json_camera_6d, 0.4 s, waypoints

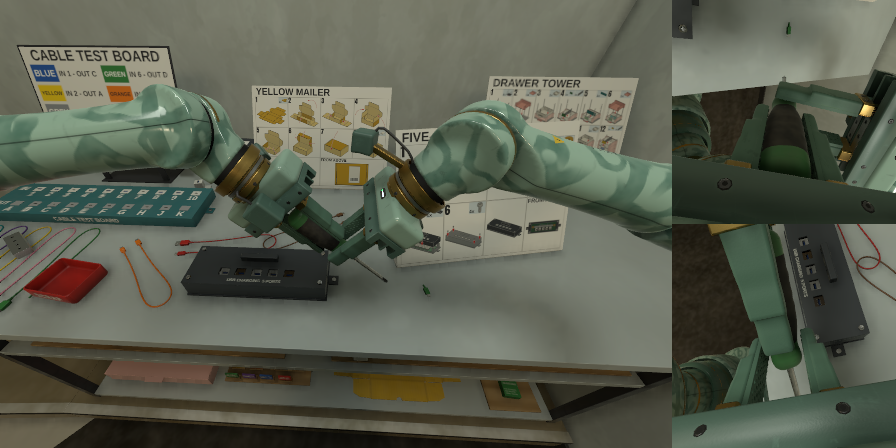R 4 32 372, -66 53 53, 5 -67 74, 31. L -14 19 361, 70 56 44, 71 -49 -51, 29. Base. Camera 475, 0 -74 -68
{"right": {"position": [0.004, 0.032, 0.372], "rotation": [-0.749, -0.516, -0.415, 0.055, -0.672, 0.738], "gripper": 0.031}, "left": {"position": [-0.014, 0.019, 0.361], "rotation": [0.069, -0.668, 0.741, 0.713, -0.487, -0.505], "gripper": 0.029}, "base": [0.000, 0.000, 0.000]}

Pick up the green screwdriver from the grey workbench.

{"right": {"position": [0.012, 0.026, 0.365], "rotation": [-0.750, -0.514, -0.416, 0.053, -0.674, 0.737], "gripper": 0.047}, "left": {"position": [-0.014, 0.018, 0.360], "rotation": [0.068, -0.669, 0.740, 0.711, -0.488, -0.507], "gripper": 0.019}, "base": [0.000, 0.000, 0.000]}
